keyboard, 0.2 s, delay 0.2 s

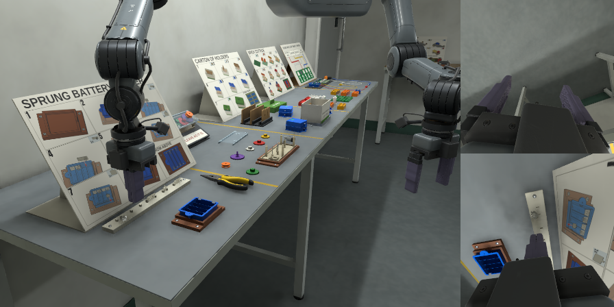R -209 349 702, 0 100 1, -88 0 47, 0. L 471 363 784, 0 100 0, -92 0 -40, 94. Base. Camera 400, 0 34 94, 100 1 0

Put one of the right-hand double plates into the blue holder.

R> d39 r4 s7 i2 l1
